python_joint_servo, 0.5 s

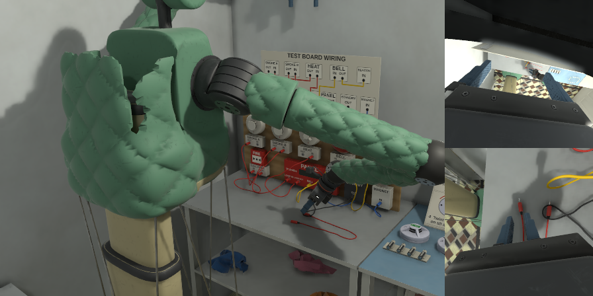R joints 49 61 -89 115 88 -46 -61, 522 -199 78, -14 57 -81, 97 23 0, 24. L joints 125 18 -108 68 123 -97 47, 882 33 812, 0 0 -100, 0 -100 0, 110. Torso joints 922. Camera -862 -1030 921, 70 63 -34, 65 -76 -6
right.servo_j([0.848, 1.063, -1.547, 2.012, 1.534, -0.795, -1.069])
right.gripper.move(0.024)
left.servo_j([2.188, 0.313, -1.893, 1.186, 2.146, -1.690, 0.812])
left.gripper.move(0.110)
torso.move(0.922)

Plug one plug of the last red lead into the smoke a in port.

right.servo_j([0.845, 1.062, -1.549, 2.008, 1.528, -0.795, -1.067])
left.servo_j([2.189, 0.313, -1.893, 1.188, 2.146, -1.690, 0.814])
